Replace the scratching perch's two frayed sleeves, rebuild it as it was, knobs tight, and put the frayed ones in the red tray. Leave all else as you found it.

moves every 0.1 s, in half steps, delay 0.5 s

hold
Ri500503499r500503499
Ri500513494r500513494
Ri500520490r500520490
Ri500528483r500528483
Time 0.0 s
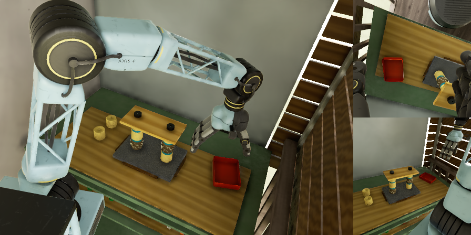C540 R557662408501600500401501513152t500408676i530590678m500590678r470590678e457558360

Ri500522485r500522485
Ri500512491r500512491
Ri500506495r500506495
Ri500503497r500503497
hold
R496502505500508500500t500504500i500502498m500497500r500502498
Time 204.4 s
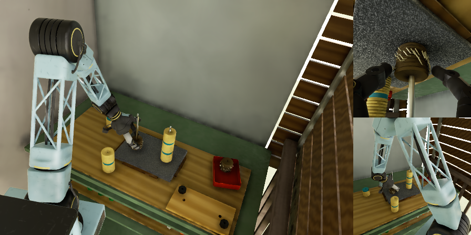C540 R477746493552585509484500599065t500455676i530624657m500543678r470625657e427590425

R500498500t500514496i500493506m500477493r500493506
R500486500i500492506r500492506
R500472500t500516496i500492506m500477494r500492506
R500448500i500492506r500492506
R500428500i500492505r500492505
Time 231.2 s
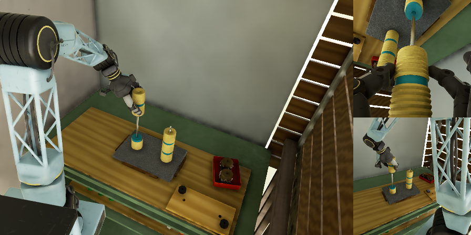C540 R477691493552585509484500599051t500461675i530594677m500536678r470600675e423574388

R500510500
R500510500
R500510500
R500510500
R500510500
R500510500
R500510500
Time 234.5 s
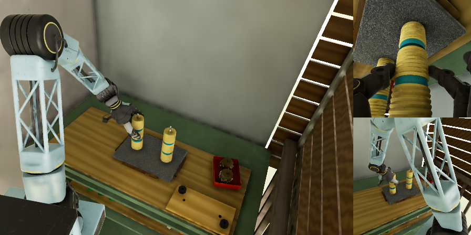C540 R477731493552585509484500599051t500461675i530594677m500536678r470600675e416585416

R500500500t500493500i500510495m500507500r500508495
R500492500t500491500i500517491m500511500r500514491
R500476500t500493500i500520488m500508500r500519487
R500460500i500516489m500504500r500515489
R500438500i500514489r500511491
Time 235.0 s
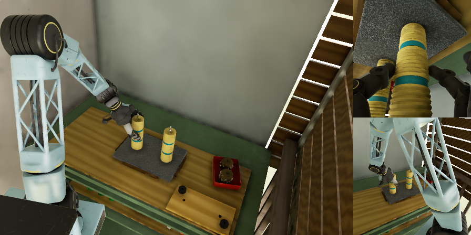C540 R477731493552585508484500599056t500459675i530594677m500538678r470600675e416585416

R500418500i500510492r500507494
R500404500i500507495
R500404500t500498500m500501500
R500420500t500495500i500501499m500505500
R504440499t500491500m500508500r500501499
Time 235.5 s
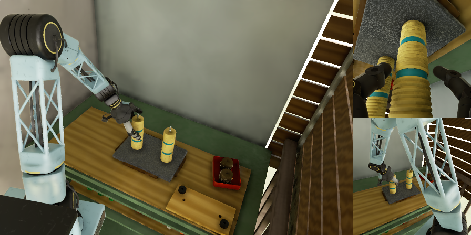C540 R477726493552585509484500599073t500451675i530616664m500548678r470619662e417582410

R520464493t500489500m500511500
R538482484498502501500t500488500m500511500
R564496472500504503500t500488500m500512500
R585504463499508506500t500488500m500512500
R599512455498512511500t500487500m500512500
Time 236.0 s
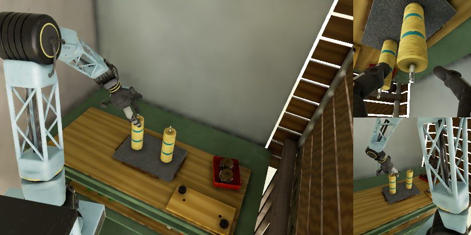C540 R477704493552585509484499599078t500448676i530624658m500550678r470624658e422576395

R604516451498514514500t500486500m500511500
R602522450499516516500t500489500m500511500
R601524448499516516500t500488500m500511500
R602526445499518516500t500487500m500511500
R600528444502518516500t500490501m500510500
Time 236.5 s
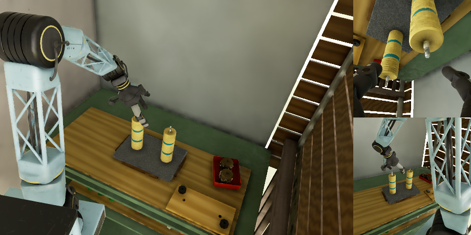C540 R492701486550586506488500599112t500432676i530624657m500568678r470625657e427575392

R598530443502518516500
R596532442502516516500t500496500m500503500
R592534440502516516500
R590538434504516515500
R588538431504516515500
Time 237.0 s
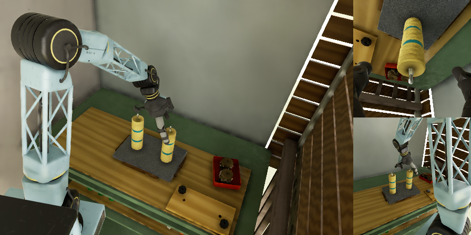C540 R518707473537593499502500600149t500413676i530624657m500586678r470625657e437577397

R584542429504516515500
R577544426504518515500e567526519
R570548420504518515500
R559552415504516515500
R549554410505516514500
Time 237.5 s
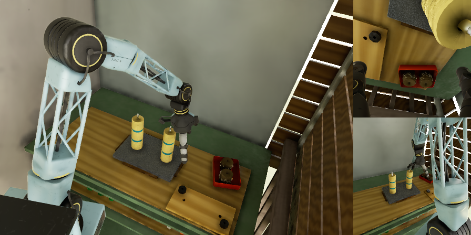C540 R541716457523597496517500599152t500407676i530624657m500591678r470625657e452581403

R529558405505516514500
R509556406505514514500
R483554412504512509500
R470544425502508506500
R464532447
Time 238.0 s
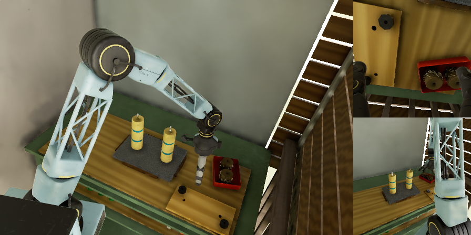C540 R559728437509600497531500595152t500407676i530624657m500591678r470625657e470588405

R473520468501502502500
R486510485
R494502495
hold
R500500500
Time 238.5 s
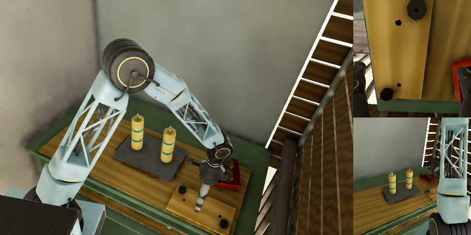C540 R557742415500600500541500591152t500407676i530624657m500591678r470625657e478589399

hold
Ri500496504r500495504
Ri500485512r500485512
Ri500474518r500474518
Ri500474516r500471517
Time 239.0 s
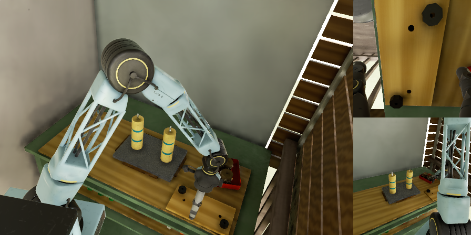C540 R555744412500600501541499591152t500407676i530624657m500591678r470625657e478588398

Ri500479511
hold
hold
hold
R505512496t500502500i500498500m500498500r500497501
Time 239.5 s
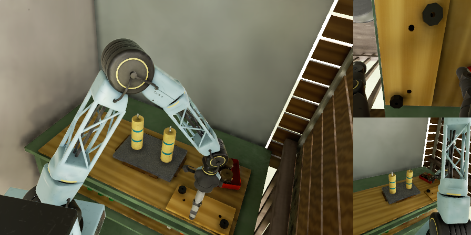C540 R555744412500600500541500591152t500407676i530602673m500591678r470601673e478588398

R508528494500498500500t500502501m500499500r500498501
R510548493t500507503i500496501m500496501r500495502
R506558495t500502500i500498500m500498500r500498500
R500554497t500504502i500498501m500497501r500498501
R499542498t500510503i500495502m500495502r500495502
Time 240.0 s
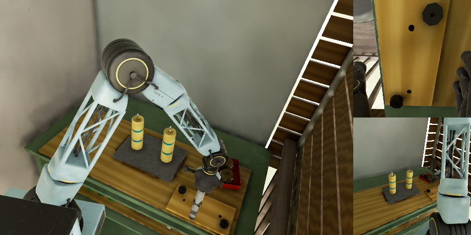C540 R555744412500600501541500591152t500408676i530590678m500590678r470591678e479589398

R500522500t500498498i500500499m500501499r500500499
Rt500502500i500499500m500499500r500499500
Rt500506502i500496501m500496501r500497501
Rt500513504i500493502m500492502r500493502
Rt500495498i500503499m500503499r500502499
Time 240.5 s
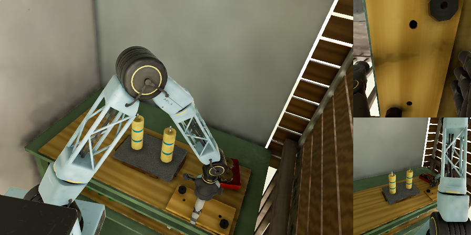C540 R556757411500600500540500592149t500414679i530586679m500586679r470586680e488595401

Rt500491496
Rt500488495r500506498
Rt500495497
Rt500499499
Rr500501499
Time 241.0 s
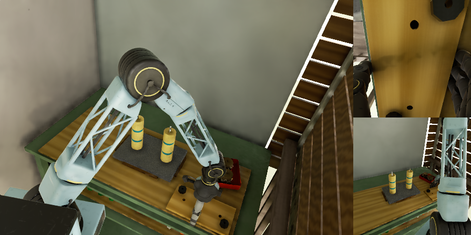C540 R556758411500600500540500591139t500419680i530581680m500581680r470581681e488595402

hold
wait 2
Rt500502500m500499499r500498500
Rt500505500i500496499m500496499r500495500
Rt500508500i500493500m500493500r500492500
Rt500510500i500490500m500491500r500490500
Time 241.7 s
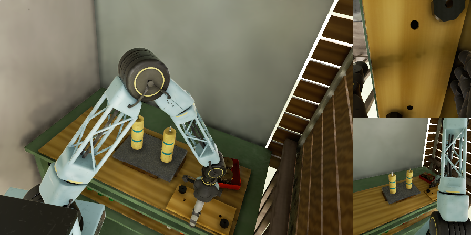C540 R556758411500600501540500591152t500410676i530587679m500587678r470587678e488595402

Rt500510500i500490500m500490500r500490500
Ri500490500m500489500r500501500
Rt500502502i500500501m500499501r500498501
Rt500511505i500498502m500497502r500494502
Rt500519505i500494502m500493502r500489502
R500500500500500500500m500492502r500491502
Rt500519502i500490501m500489501r500488501
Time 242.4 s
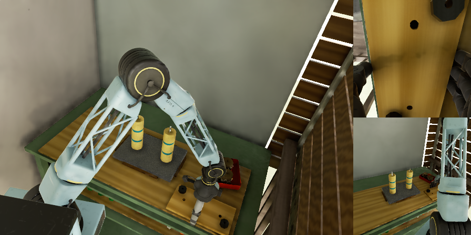C540 R556758411500600500540500592135t500418675i530577678m500577678r470577678e488595402

hold
Rt500519503
Rr500489502
R500490500
R497480500
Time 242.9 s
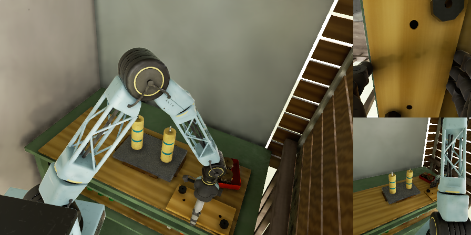C540 R556758411499600500540501592134t500420677i530577679m500577678r470577678e488595402

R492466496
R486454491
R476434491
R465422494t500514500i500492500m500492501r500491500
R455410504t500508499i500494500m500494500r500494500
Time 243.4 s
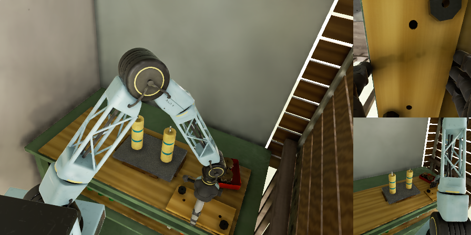C540 R556757411499600500540500592134t500419676i530576679m500576678r470576678e487595402

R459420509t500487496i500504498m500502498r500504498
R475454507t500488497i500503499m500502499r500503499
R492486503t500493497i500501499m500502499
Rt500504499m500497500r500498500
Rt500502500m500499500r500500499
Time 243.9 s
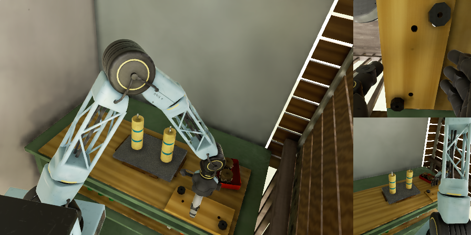C540 R551742409500600500540499592103t500439679i530566680m500565679r470564680e473585394

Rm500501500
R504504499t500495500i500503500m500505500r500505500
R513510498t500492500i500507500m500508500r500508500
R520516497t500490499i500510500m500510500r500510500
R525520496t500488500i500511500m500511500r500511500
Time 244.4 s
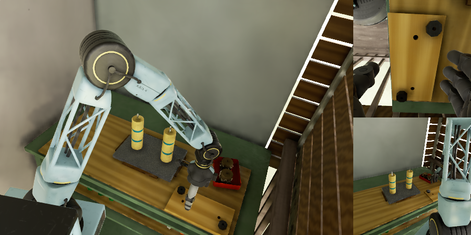C540 R546733411500600500540500591109t500433676i530567678m500565678r470565679e467582391

R525524496t500489500i500511500m500511500r500511500
R525524496t500492501i500511500m500511500r500510500
R520526497t500494500r500507500
R516528498t500494500
R512532499t500496499m500501500r500501500
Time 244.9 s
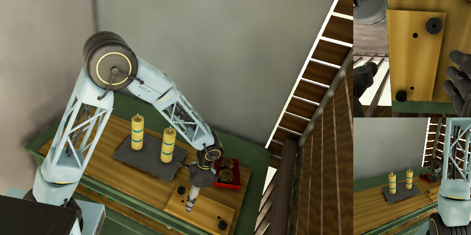C540 R549736410500600500540500591126t500425676i530574679m500574678r470574678e471584393

R507534500
R503534500
R500532500
R500530500
R499528498
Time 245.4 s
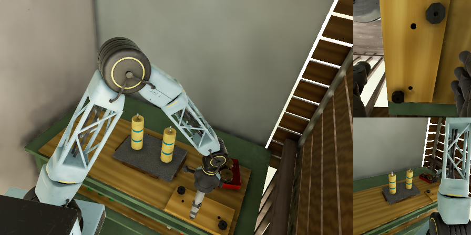C540 R554742409500600500540500592151t500412676i530587678m500587678r470587678e478588397

R499520498
R497510500
R500510500
R500518500
R500522500
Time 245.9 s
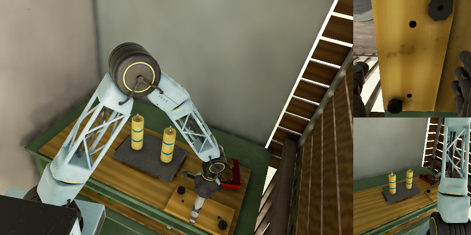C540 R555751410500600500540500592152t500412676i530587678m500587678r470587678e484592399

R500520500
R500514500
R500512500
hold
hold
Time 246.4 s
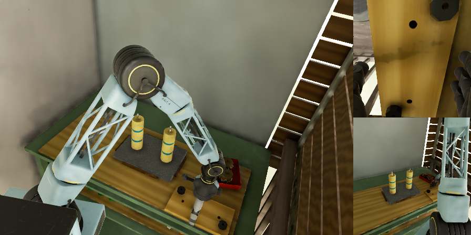C540 R555755409500600500540500591152t500411676i530587678m500587678r470587678e487594400

hold
R500502500
Rt500502500i500499500m500499500r500498500
Rt500506500i500496500m500495500r500495500
Rt500509500i500492500m500492500r500492500
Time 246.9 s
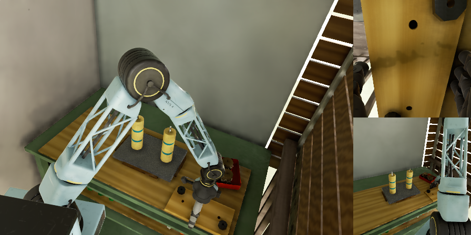C540 R555758410500600500540500592152t500411676i530587678m500587678r470587678e488595401

Rt500510500i500490500m500490500r500490500
Rt500502501i500490500m500490500r500489500
Rt500495500i500494500m500499500r500498500
Rt500504502i500500501m500499501r500498501
Rt500515504i500500501m500498501r500497502
Rt500523505i500496502m500494502r500494502
